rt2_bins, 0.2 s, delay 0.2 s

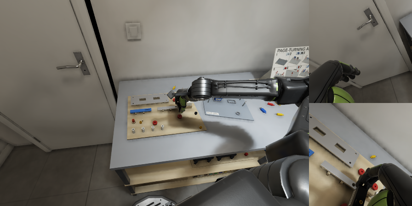R 447 -320 106, 0 0 -100, 97 -24 0, 44, tips 15 17 124, 24 77 125, 6 75 125, -10 43 56, -22 42 51. L 378 275 374, 0 0 -100, -100 0 0, 96, tips 15 12 123, 21 -106 124, 4 -106 125, -13 -107 122, -28 -104 102. Base. Head -23 46. Camera 97 -26 579, 64 -27 -72, -39 -92 0

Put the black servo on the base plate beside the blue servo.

0 128 128 128 128 128 128 176 128 128 128 128 128 128 128 128 128 128 128 128 128 128 128 129 128 128 128 128 128 0 128 128 128 128 128 128 128 128 128 128 128 128 128 128 128 116 88 127 128 128
